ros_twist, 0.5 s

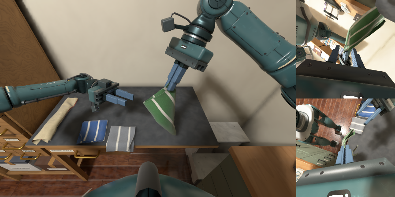R 400 -65 1171, -23 37 -90, 86 50 -1, 3. L 421 74 1097, -43 -90 -1, 87 -41 -26, 38. Base. Head 0 42. Camera 113 0 1380, 74 0 -67, 0 -100 0

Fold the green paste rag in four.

right_twist: {linear: {x: 0.000, y: 0.000, z: 0.000}, angular: {x: 0.00, y: 0.00, z: 0.00}}
right_gripper: {position: 0.004}
left_twist: {linear: {x: -0.007, y: -0.028, z: 0.000}, angular: {x: 0.00, y: 0.00, z: 0.00}}
left_gripper: {position: 0.038}
cmd_vel: {linear: {x: 0.000, y: 0.000}, angular: {z: 0.000}}
head: {pan: 0.00, tilt: 0.00}
